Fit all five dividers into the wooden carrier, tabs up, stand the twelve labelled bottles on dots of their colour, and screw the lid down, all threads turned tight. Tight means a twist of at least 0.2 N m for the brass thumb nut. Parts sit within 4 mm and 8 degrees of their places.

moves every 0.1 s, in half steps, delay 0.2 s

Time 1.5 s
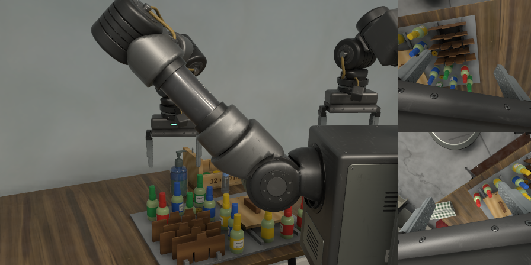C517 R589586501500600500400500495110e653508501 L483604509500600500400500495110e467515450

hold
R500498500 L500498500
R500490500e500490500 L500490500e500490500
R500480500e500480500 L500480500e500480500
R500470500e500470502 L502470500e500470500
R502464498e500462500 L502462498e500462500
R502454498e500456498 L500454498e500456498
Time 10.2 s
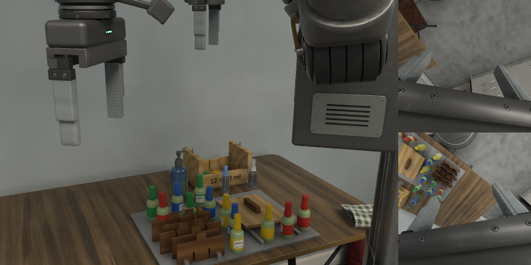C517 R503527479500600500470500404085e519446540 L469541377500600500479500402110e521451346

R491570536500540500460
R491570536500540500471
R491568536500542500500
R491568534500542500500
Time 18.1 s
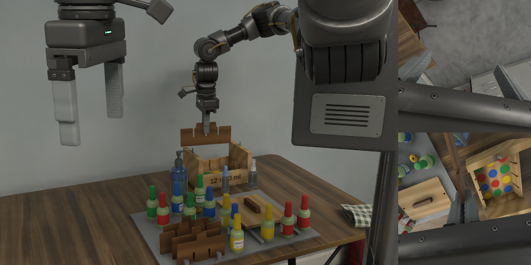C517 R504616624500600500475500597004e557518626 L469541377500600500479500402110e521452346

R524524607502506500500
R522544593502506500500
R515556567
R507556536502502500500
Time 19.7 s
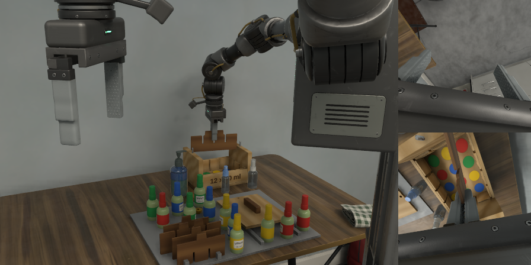C517 R511636657500600500477500597004e551530623 L468541377500600500479500402110e521451346

R500544500500478500500
R500536500
R500526500
R500522500
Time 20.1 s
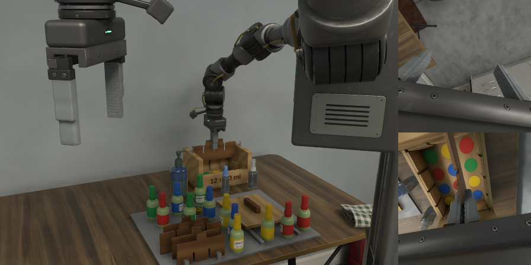C517 R512645657500600500460500592004e547537621 L468541377500600500479500402110e521451346

R500522500
R500532500
R498542498
R500544500
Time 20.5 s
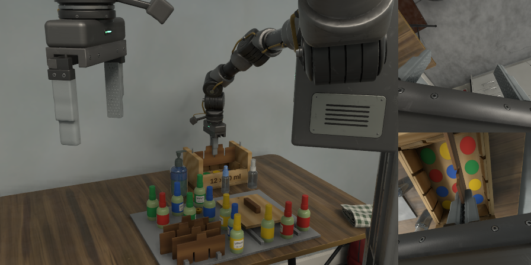C517 R512651657500600500458500591004e545541619 L469541377500600500479500402110e521451346

R500538500
R500526500
R500516500
R500508500
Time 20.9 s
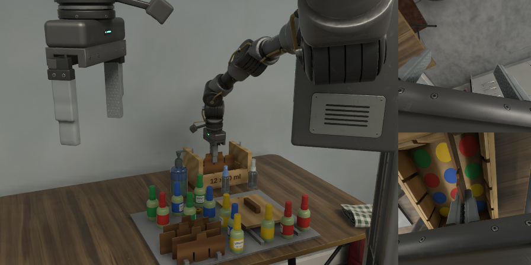C517 R512659657500600500458500591004e542550615 L468541377500600500479500402110e521451346

hold
hold
hold
R500502500500500500516
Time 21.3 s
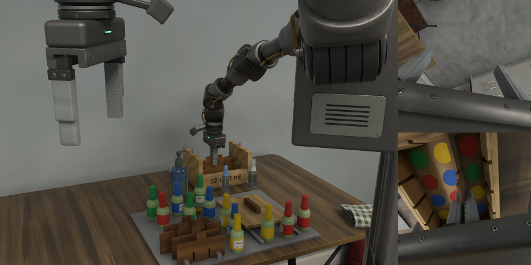C517 R512661657500600500458500591004e541553613 L469541377500600500479500402110e521451346

hold
hold
hold
hold
hold
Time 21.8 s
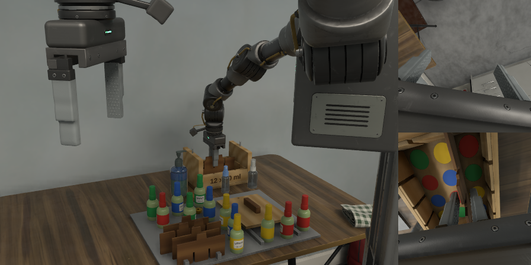C517 R512661657500600500458500591020e541553613 L468541377500600500479500402110e521451346

R500486500
R500466500
R500440498
R500422490
R497420468
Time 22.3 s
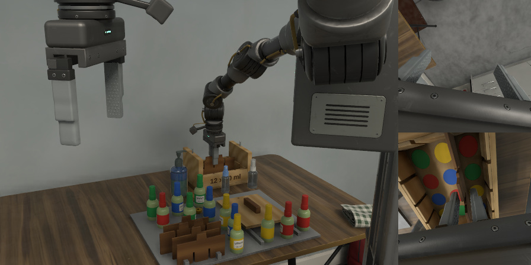C517 R511658657500600500459500591020e542549615 L468541377500600500479500402110e521451346

R491436434
R486458404
R484478389
R484492385
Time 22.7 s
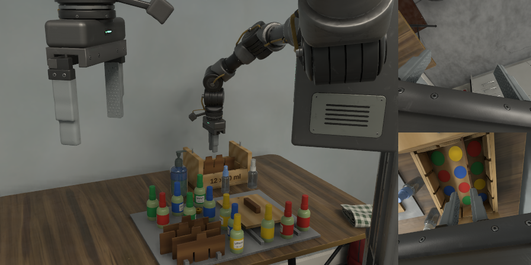C517 R511644650499600501459499591020e551533623 L469541377500600500479500402110e521451346

R481498383
R483500383
R483500383
R483500381
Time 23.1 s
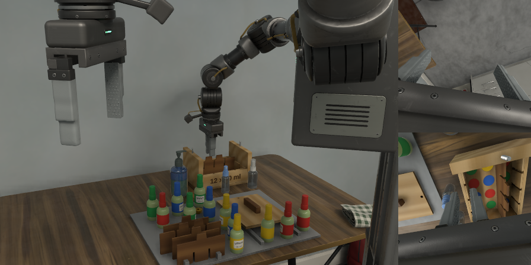C517 R507641627499600501458499591020e554530624 L468541377500600500479500402110e521451346

R483500383
R483502383
R482500385e437510472
R484500385
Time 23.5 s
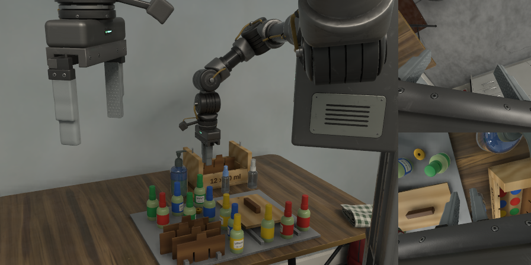C517 R504640603500600501458499591020e548532622 L469541377500600500479500402110e521451346

R481500383
R483500383
R483500383
R484500385
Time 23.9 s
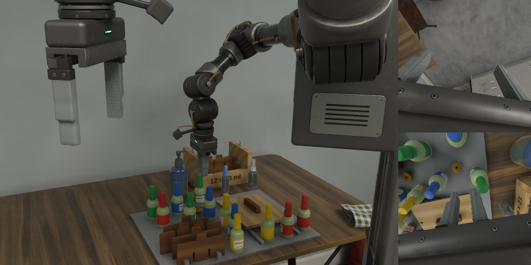C517 R500641579499600500459499591020e534535615 L468541377500600500479500402110e521451346

R482500385
R484500385e419518419
R483502383e420518411
R484510387e430524409
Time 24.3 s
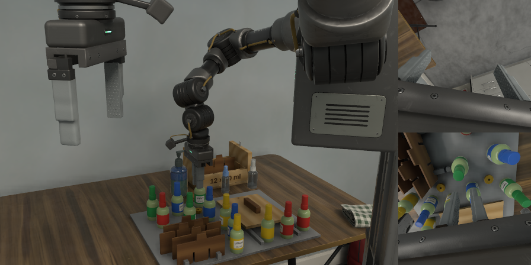C517 R497641555499600500459500591020e518540603 L468541377500600500479500402110e521451346

R486522390e440532406
R487530410
R492538442
R497532474
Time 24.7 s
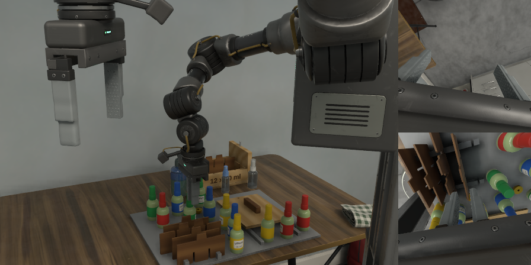C517 R494643531500600500459500591020e503545584 L468541377500600500479500402110e521451346

R500518494
hold
hold
hold
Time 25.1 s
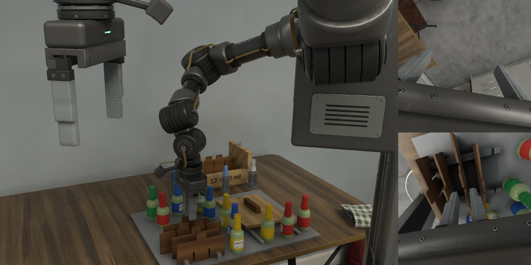C517 R492649523500600500458500591020e501551576 L468541377500600500479500402110e521451346

R500516498
R502536498
R502548500
R500548502
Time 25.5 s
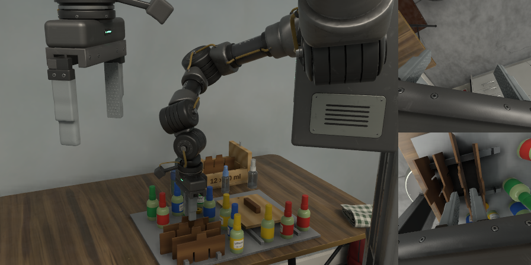C517 R492650523500600500459500591020e501551576 L468541377500600500479500402110e521451346

R500542502500500500500
R502532500
R500516500
hold
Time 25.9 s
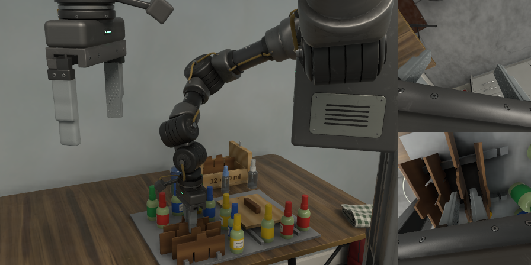C517 R493659523500600500459500591020e503558574 L468541377500600500479500402110e521451346

hold
hold
R500500500500500500480
hold
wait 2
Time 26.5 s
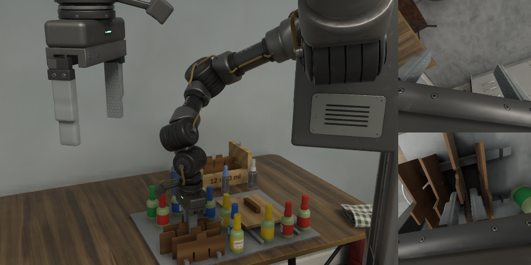C517 R493662523500600500458500591020e503559573 L468541377500600500479500402110e521451346

hold
hold
R500488500
R500470500
R500442500
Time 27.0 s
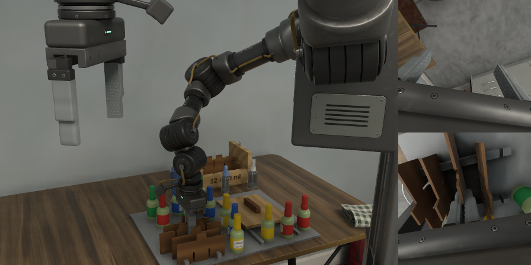C517 R493662523500600500458500591004e503559573 L468541377500600500479500402110e521451346

R502416500
R500400506
R502398512
R507410536500498498500e499428538
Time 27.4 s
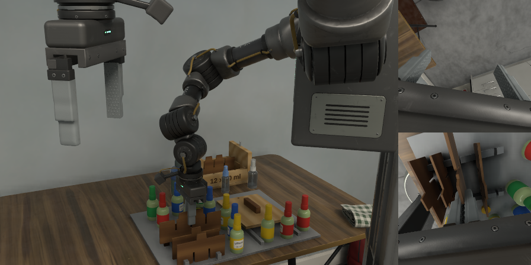C517 R493651523500600500458500591004e501552576 L468541377500600500479500402110e521451346

R515432569500496498500
R520456599500494500500
R522476613500494500500
R525488617500494500500
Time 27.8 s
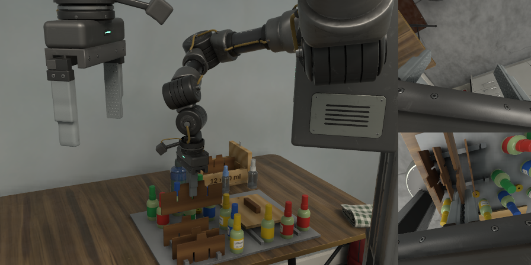C517 R494632530500600500457500590004e502538585 L468541377500600500479500402110e521451346

R525494619500494500500
R523496617500492500500
R523496617500492500500e595476572
R522496615500494500500e590472561
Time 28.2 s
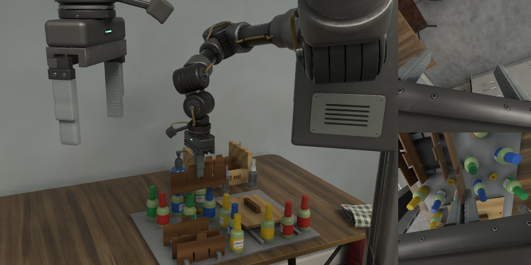C517 R498629551500600500454500589004e518533605 L468541378500600500479500402110e521451346

R525496617500494500500
R525496617500494500500
R525496617502494500500
R523494617502494500500
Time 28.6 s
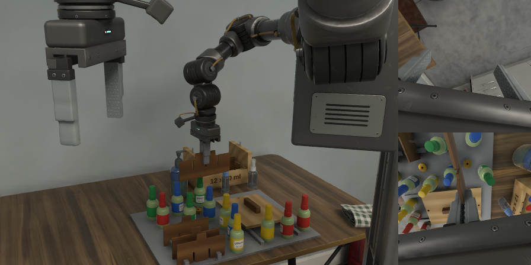C517 R503628578500600500449500586004e538528618 L468541377500600500479500402110e521451346

R523494617500492500500
R522496615500492500500
R523496617502494500500
R523496617502494500500
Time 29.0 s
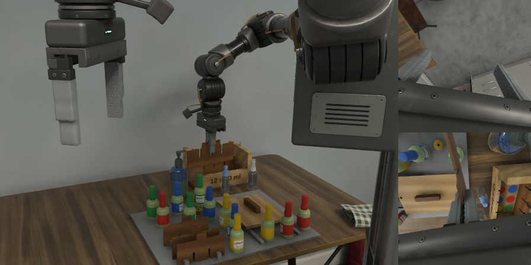C517 R508627603500600500445500583004e555526625 L469541377500600500479500402110e521451346

R523496619500494500500
R522500615500494500500e516492503
R522504609502494500500
R517512589502494500500
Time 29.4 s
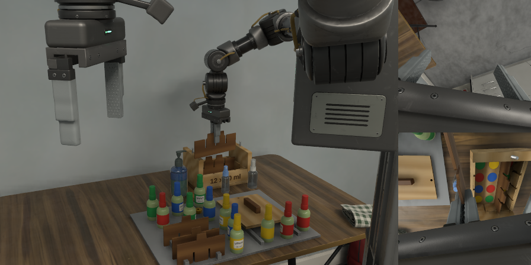C517 R513626627500600499441500581004e564524627 L469541377500600500479500402110e521451346

R512522556502496500500
R505520528
R500510510
hold
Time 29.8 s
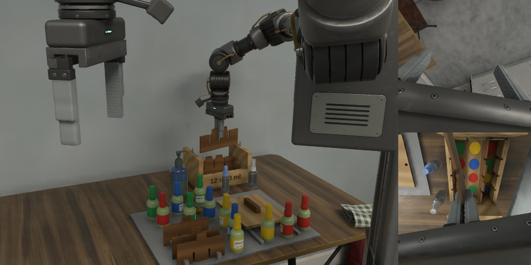C517 R516629646500600500438500579004e564525627 L469541377500600500479500402110e521451346

hold
hold
R500512498
R500524496
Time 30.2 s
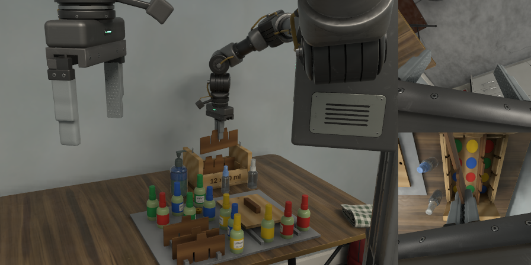C517 R517630647500600500438500578004e563526627 L468541377500600500479500402110e521451346

R500534496500508500500
R500538500500516500500
R500542500500524500500
R500544500500528500500
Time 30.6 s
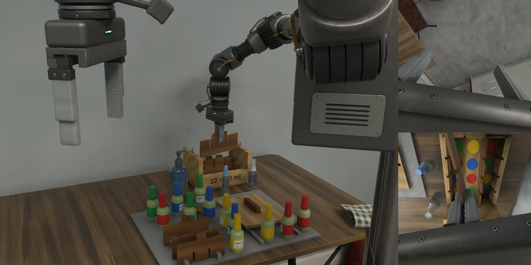C517 R516634646500600500439500580004e562528626 L468541377500600500479500402110e521451346

R500544500500524500500
R500542500500518500500
R500532500
R500524500
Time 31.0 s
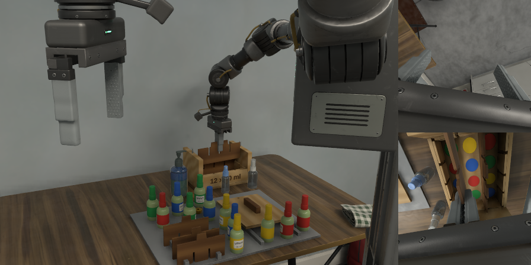C517 R516644646500600500454500589004e558533625 L468541377500600500479500402110e521451346

R500520500
R502524500
R500534500
R500542498500500500500
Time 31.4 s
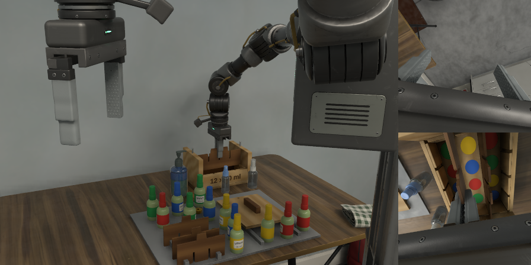C517 R516650646500600500458500591004e556537623 L468541377500600500479500402110e521451346

R500542498
R500536500
R500526500
R500516500
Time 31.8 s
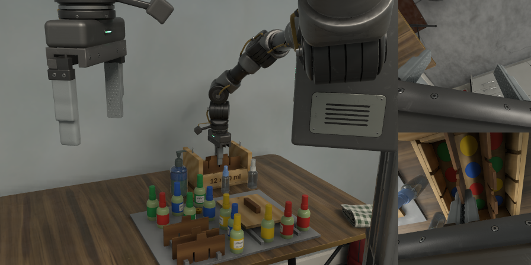C517 R516657646500600500458500591004e553543621 L468541377500600500479500402110e521451346

hold
R500502500
hold
hold
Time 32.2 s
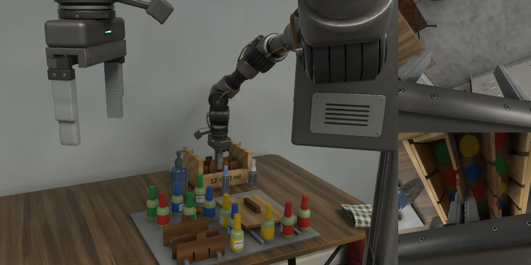C517 R516661646500600500458500591004e551546620 L468541377500600500479500402110e521451346

R500500500
hold
hold
hold
R500500500500500500516
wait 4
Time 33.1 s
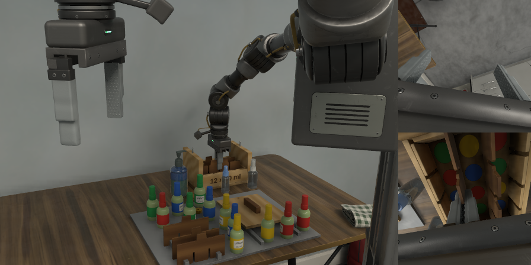C517 R516661646500600500458500591005e551546620 L468541377500600500479500402110e521451346

R500484500
R500462500
R502436496
R500420490
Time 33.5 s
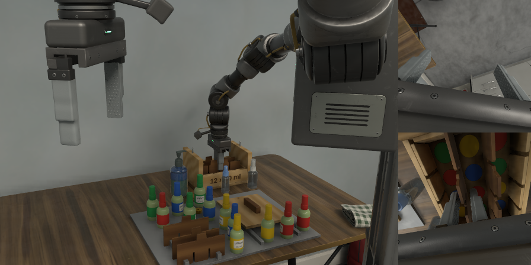C517 R516660646500600500458500591020e551545620 L468541377500600500479500402110e521451346

R497424464500500502500
R491440432498500502500
R488460406496500502500
R486478392496500504500
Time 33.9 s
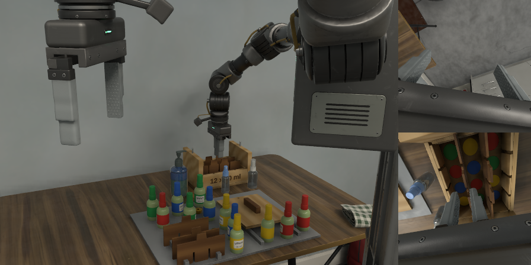C517 R516646643499600500458499591020e559535625 L469541377500600500479500402110e521451346

R488492386
R488498386498500504500
R486500386496500504500
R486500386496500504500e472508493
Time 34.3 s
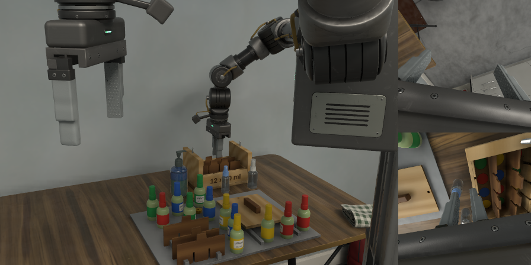C517 R514640622497600499458500591020e563531626 L468541377500600500479500402110e521451346

R486500386496500504500e464508491
R486500386498500504500
R486500388498500504500
R486500386496500504500
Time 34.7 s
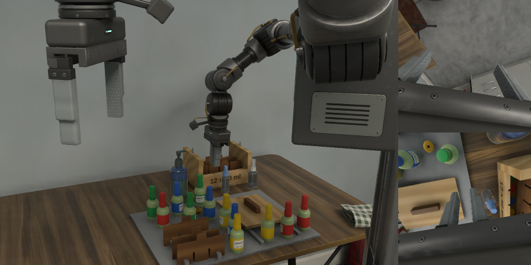C517 R511640599494600497458500591020e558533625 L469541377500600500479500402110e521451346

R488500386496500504500
R488500386498500504500
R486498386498500504500e420526459
R486500388498500504500e416526451
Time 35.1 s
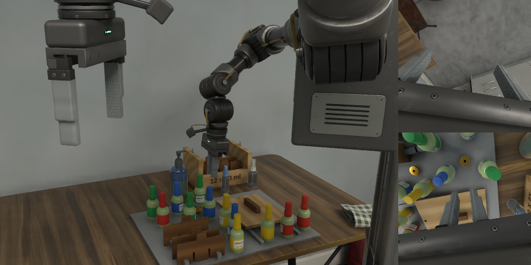C517 R508640576491599496458500591020e547538620 L468541377500600500479500402110e521451346

R486500388496500504500e416528441
R488500388498500504500e413532431
R488498386498500504500e411530421
R486498386498500504500e413528413
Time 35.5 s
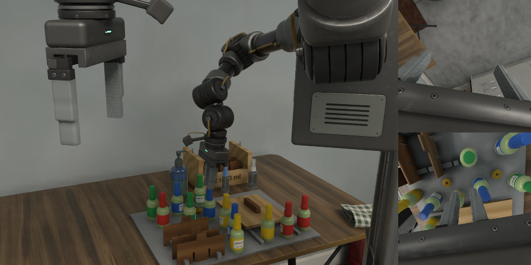C517 R505640552487599494458500591020e530544610 L468541377500600500479500402110e521451346

R486502386496500504500e418526403
R486504386498500504500
R488512390498500504500
R488522398498500504500
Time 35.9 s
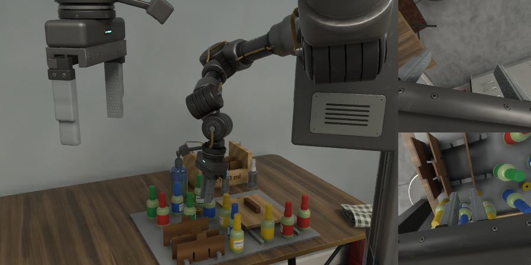C517 R502640529484598492458500591020e512550592 L468541377500600500479500402110e521451346

R491534424498500504500
R494538458
R499528484
hold
